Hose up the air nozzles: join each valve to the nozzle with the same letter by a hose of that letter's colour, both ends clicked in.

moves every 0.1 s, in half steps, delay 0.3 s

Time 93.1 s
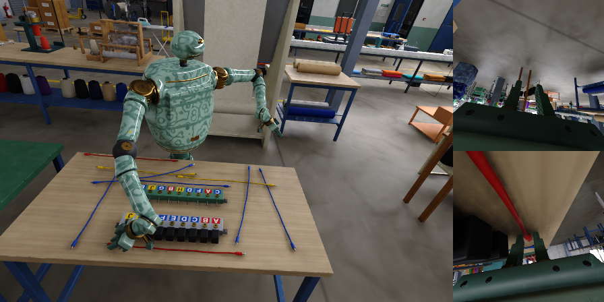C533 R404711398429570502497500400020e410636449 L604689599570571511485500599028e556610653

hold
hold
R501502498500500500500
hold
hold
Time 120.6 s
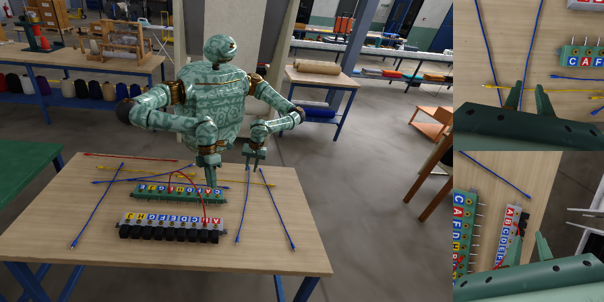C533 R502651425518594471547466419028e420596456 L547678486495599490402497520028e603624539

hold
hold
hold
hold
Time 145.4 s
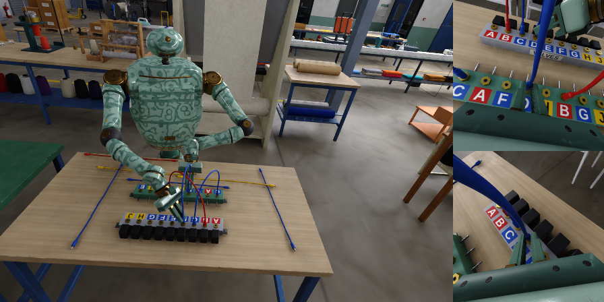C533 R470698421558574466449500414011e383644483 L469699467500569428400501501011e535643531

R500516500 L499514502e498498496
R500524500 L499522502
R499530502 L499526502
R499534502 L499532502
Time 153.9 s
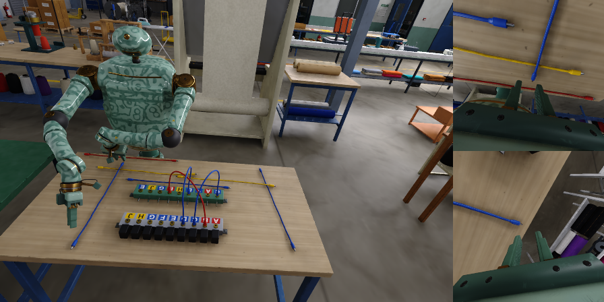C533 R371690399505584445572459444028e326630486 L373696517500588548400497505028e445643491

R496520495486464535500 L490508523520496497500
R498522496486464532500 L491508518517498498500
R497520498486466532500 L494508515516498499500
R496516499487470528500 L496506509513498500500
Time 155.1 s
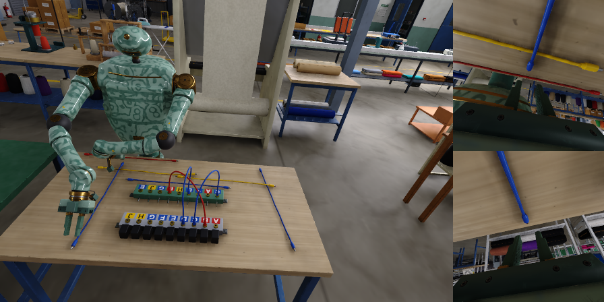C533 R369700397499571429600500499028e327634487 L369700525501571571400500501028e439649496

R500514500 L504516498
R500530500 L508532496
R502538501 L508538496
R501534498 L505536496
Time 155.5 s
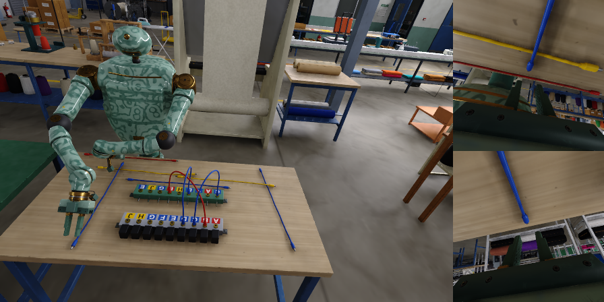C533 R369701397499571429600500499028e328635488 L369702525501571570400500501028e439650497

R500528500 L501530498
R500522503501502498500 L502524501
R502514501 L502516501
R502510501500500500500 L500512500500500500500
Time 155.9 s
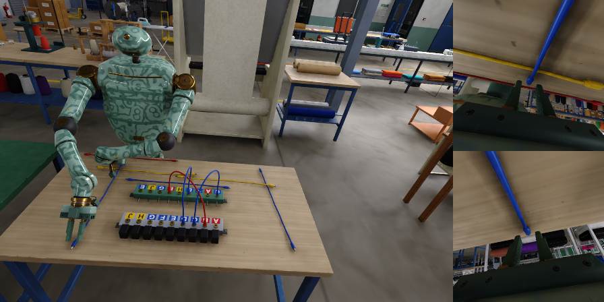C533 R369709396499571429600500499028e333639489 L370709524501571571400500501028e438653499

R500506500
hold
hold
hold
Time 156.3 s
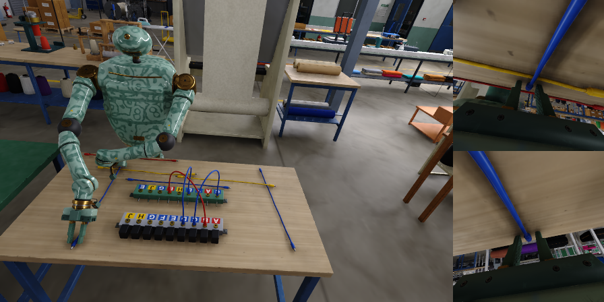C533 R369711396499571429600500498028e336640490 L370711524501570571400500501028e438654500

hold
R499504502500500500472 L500508500498500499472
hold
hold
R497504500502500501500
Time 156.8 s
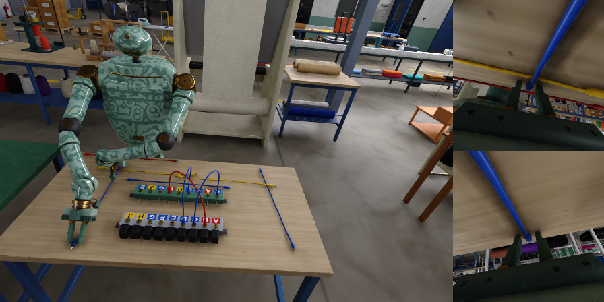C533 R369711396499571429600499498028e335640490 L370711524501570571400500501028e438654500

hold
hold
R497486500505508494500 L500496503493500500500e507504500
R499466502510516487500 L500482500488502499500
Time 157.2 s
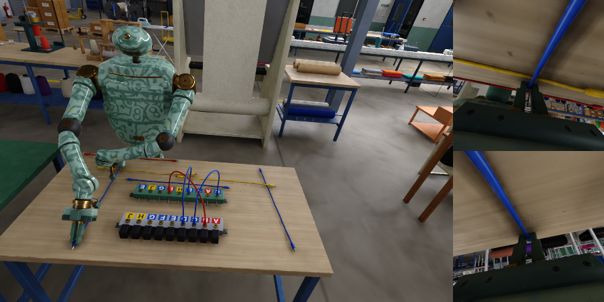C533 R370711396499570429600499499011e335640490 L370711524500570571400500501011e437654500

R503440502514522478500 L500458497484502501500
R504424505516528469500 L499444494480502503500
R503416510517532468500e465456484 L496442489476504505500
R503414512520534467500e471454486 L495444484476504505500
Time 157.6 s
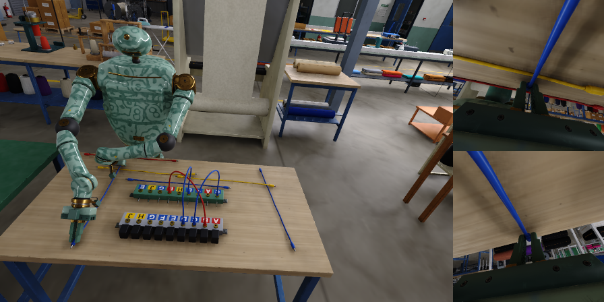C533 R370707397499574433599493490011e331637488 L370709523501574567400500502011e440652498

R504416518520534467500e470458490 L495444476475504504500
R504418521520532467500 L496444472473504502500
R502420524520532467500 L494448468470504503500
R502422527520534467500 L492450461469504504500
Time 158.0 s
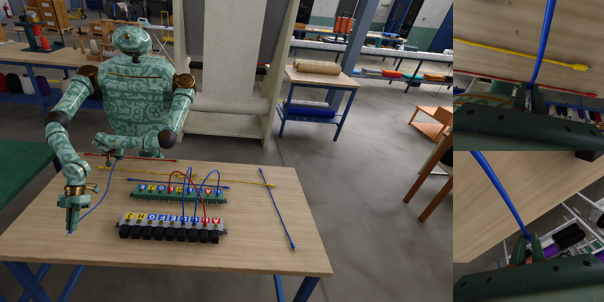C533 R370688399503582443589472465011e324627485 L369696520500585552400497504011e441643492

R503426530518534469500 L492452454466506505500e493454482
R503432532518532469500 L491456448465506504500e494458485
R502440534518532466500 L489462442462504504500
R502448531518532466500 L487468440461504506500
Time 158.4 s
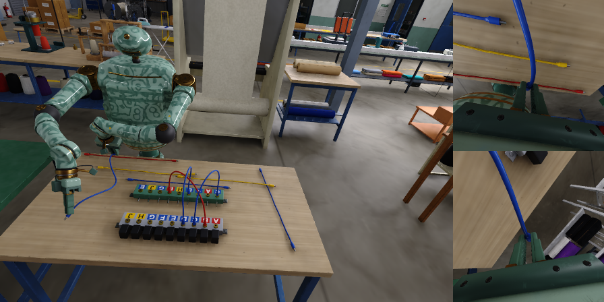C533 R371672404511588453569459440011e317621485 L368685512499595531400496508011e440631487

R501462526516526472500 L490478447466506505500
R504478518512520481500 L493486460475504504500
R503490510507510490500 L494492478486502502500
L498498493494500501500
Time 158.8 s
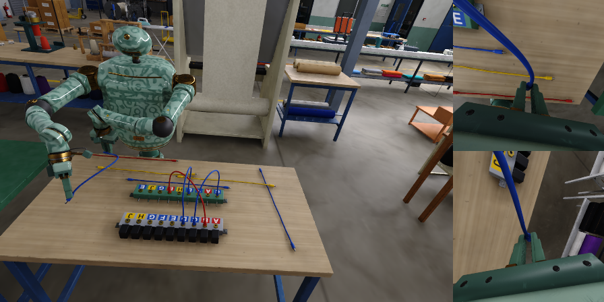C533 R372659411523589461542454421011e310617486 L365677500496600504401495513011e439623484

hold
hold
hold
hold
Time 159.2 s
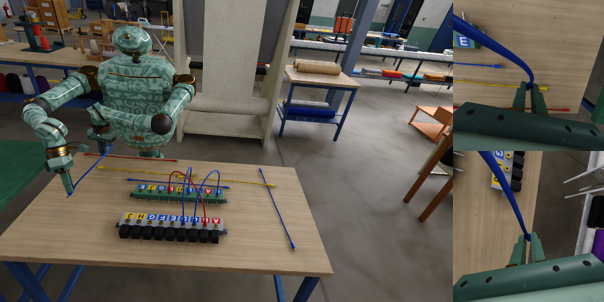C533 R372658413526589463534456417011e309617486 L364676495494600495401495515011e439622484

B500500503
B500500513
L502498501 B500500528
R502500501500502500500 B500500541
B500500553
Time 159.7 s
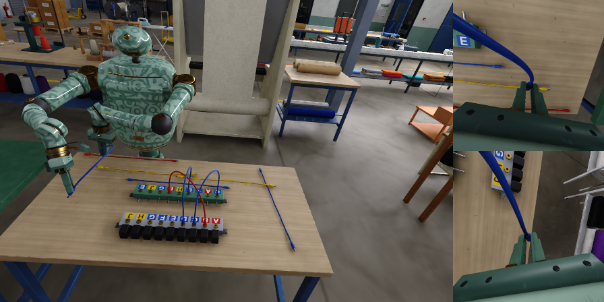C533 R376657412527589464536456418011e311617485 L366676495495600495401495512011e440622485

B500500562
R502498501 B500500568
B500500572
B500500572
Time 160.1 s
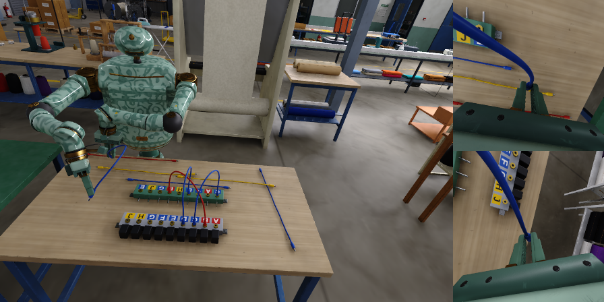C533 R399658411532589468547456423011e325617473 L378676491495600494400495498011e453622493

B500500568
B500500562
B500500554
B500500542
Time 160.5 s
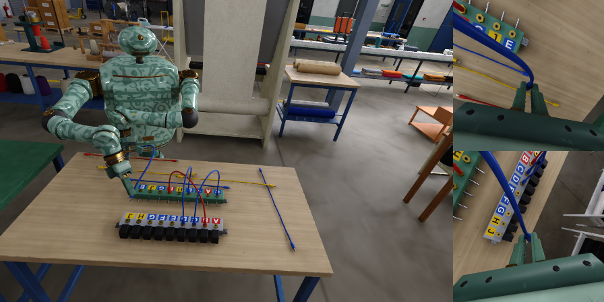C533 R437658417538589476564456437011e348617460 L397676490497600493403495474011e468622507

B500500529
B500500515
hold
hold
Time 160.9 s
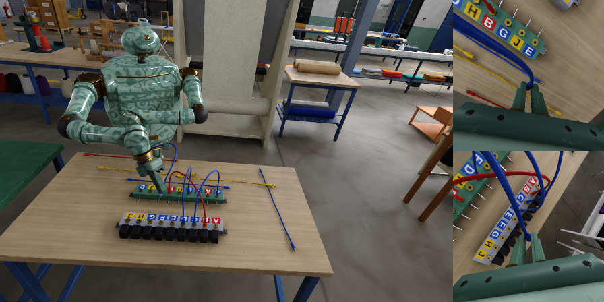C533 R454658423541589481570456444011e363617455 L406676491497600493407495464011e476622518

hold
hold
hold
R505494506506508495500 L514494481490502497500
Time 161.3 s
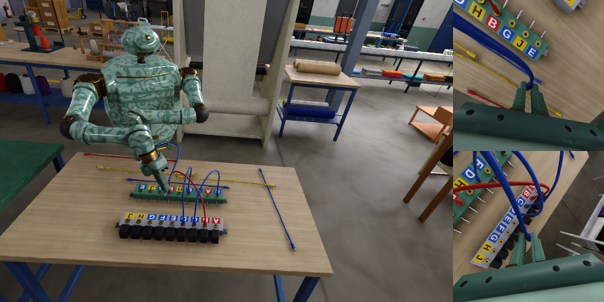C533 R455658423541589481571456445011e364617455 L407676491498600493407495463011e476622518

R510492510516516489500 L527490458479504492500
R509504512525524484500 L526496442467504488500
R502520511532530481500 L517506438459506484500
R499538504533534480500 L507516440459506482500
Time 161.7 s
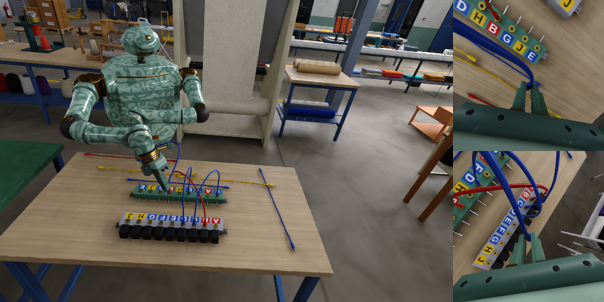C533 R456657425545588485563457436011e364617455 L410675484501598482406495465011e478621519

R502552497533534480500 L501524448460506483500e482530501
R504566491533534480500 L500532460464506485500
R506576489534534481500 L498536469465506486500
R506580489533534480500 L496538479471504488500
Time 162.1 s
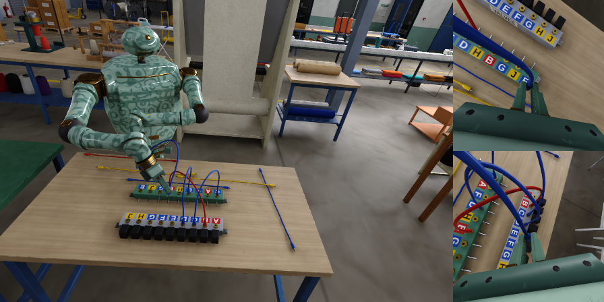C533 R456665425553584493541467415011e361624456 L412679473511590457405497470011e475625519

R504578488533534480500 L494540488477504490500
R503566490528530483500 L495532494480504493500
R500552493522524487500 L497524498486504495500
R500534497514516491500 L499516502492502497500
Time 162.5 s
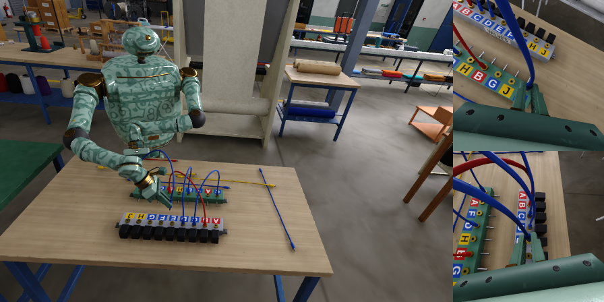C533 R458681422565576499514487402011e360636460 L411687468516577439404499474011e471632520

R498522499509510494500 L498510503496500499500
R499510502505506496500 L499506502
R499504502501502498500
hold
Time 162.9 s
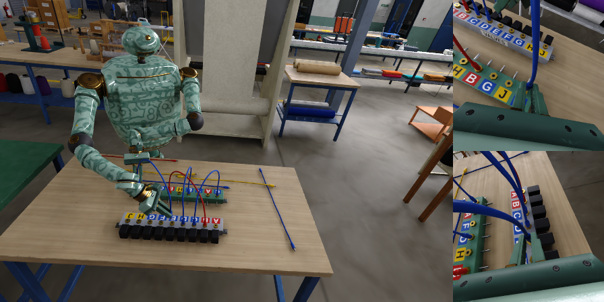C533 R458690420570571499500499400011e361641463 L411691467517572433403500475011e470635521

hold
R503506502 L503508502
R508514503 L506518502
R505516504 L504520501
R502514501 L502518501
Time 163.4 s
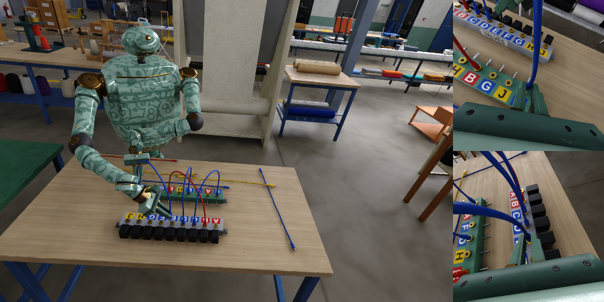C533 R458691421571571499499500400011e361642463 L411693467517572433403500475011e470635521

R500512500 L499514502
R499508502 L499510502
R499508502 L500508500
R500508500 L500508500
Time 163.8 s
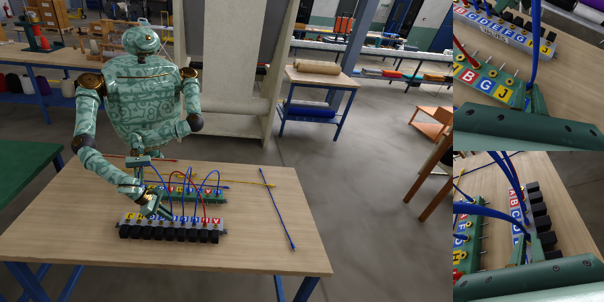C533 R459694421571571499499500400011e363643464 L412696467517572433403500475011e470637522

R502510501 L499510502
R500508500 L499510502
R499508502
hold
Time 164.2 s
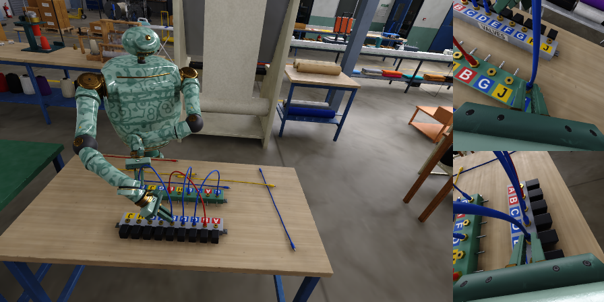C533 R459697421571571499499500400011e364644465 L412699467517572433403500475011e469638522

hold
R500514500 L502514501
R499524502 L502524501e494502501
R499528502 L499528502
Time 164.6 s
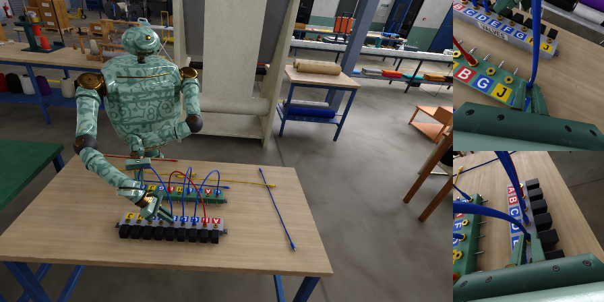C533 R459697421571570499499500400011e364645465 L412699467517571432403500475011e469639522

R499532502 L500532503
R499534502 L500534503
R499528502 L500534503
hold
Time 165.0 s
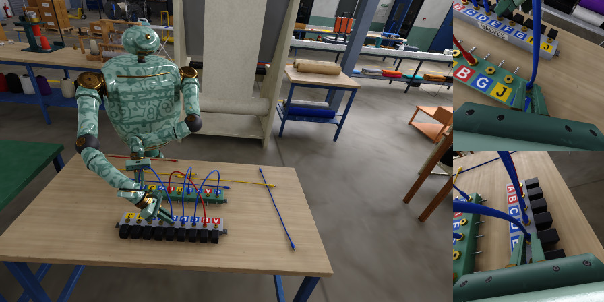C533 R459699421572569498498499400011e365645466 L412701468518569430403500475012e468639523

hold
hold
R499532502
R499536502
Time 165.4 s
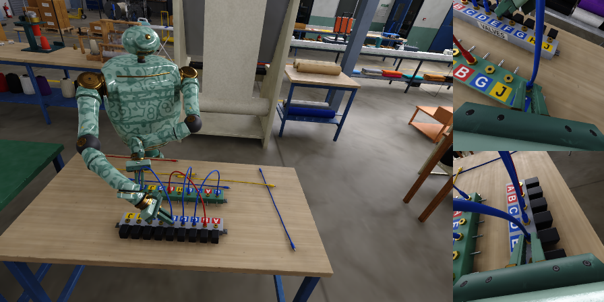C533 R459699421573569498498499400011e365646466 L412701468518569430403500475011e468640523

R499538502
R499540502
hold
R499538502
hold
